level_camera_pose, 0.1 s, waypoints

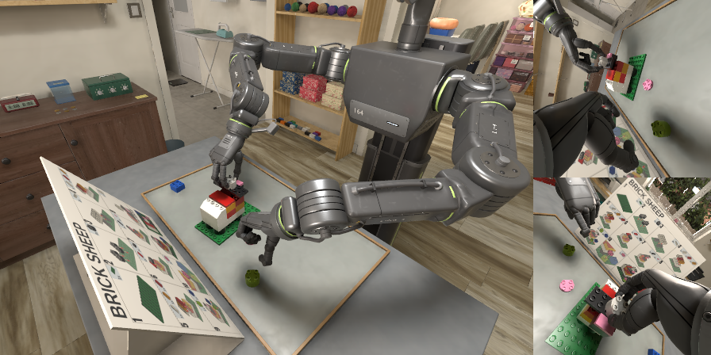R -89 402 542, -1 100 -1, -63 -1 -78, 24, tips 13 20 104, 20 57 105, 5 57 105, -9 36 47, -18 35 43. L -23 428 341, -37 90 -22, 52 0 -86, 27, tips 13 -12 91, 13 -67 91, 6 -36 62, -8 -34 55, -18 -33 50. Base. Camera 535, 1 59 81, 100 -1 0
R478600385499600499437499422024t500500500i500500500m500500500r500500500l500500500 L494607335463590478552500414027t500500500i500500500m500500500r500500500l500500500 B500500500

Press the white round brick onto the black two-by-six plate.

R478602385499600500437499422010t502522493i498489497m500489496r501499501l501499501 L494607335464591478552500414027i500499502l501500498
